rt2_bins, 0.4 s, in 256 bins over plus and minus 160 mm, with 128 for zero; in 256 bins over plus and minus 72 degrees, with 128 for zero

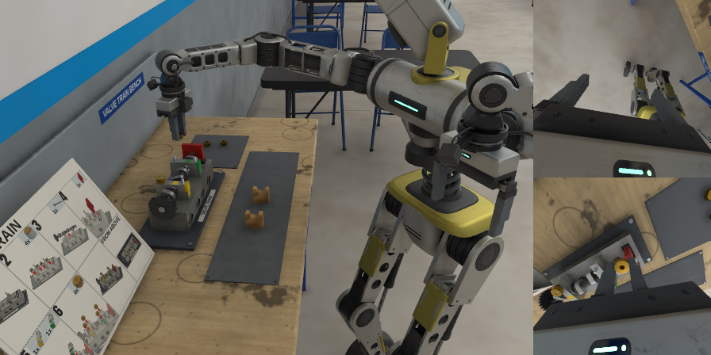R 492 -496 164, 0 -1 -100, -78 -62 1, 24. L 257 311 292, 0 0 -100, 0 -100 0, 110. Base. Camera 833 748 745, -38 -77 -50, -89 46 -4

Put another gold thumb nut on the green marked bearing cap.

0 154 166 129 128 128 181 223 128 128 128 128 128 128 0 128 128 128
